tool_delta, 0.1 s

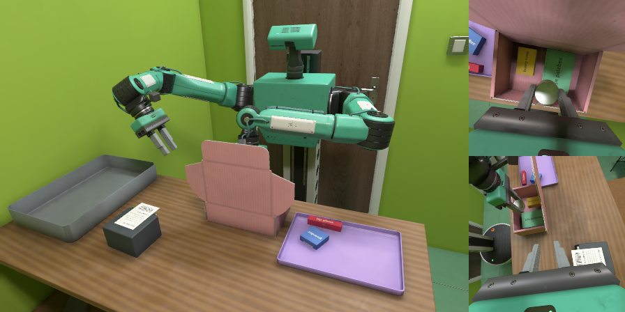R -227 375 863, 50 84 -23, -42 0 -91, 30. L 11 511 870, -7 98 -18, -91 2 42, 47. Base. Camera 621, -3 43 90, 100 7 0

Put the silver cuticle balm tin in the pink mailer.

R501500500500500500500 L498514499499500500496 B500500500
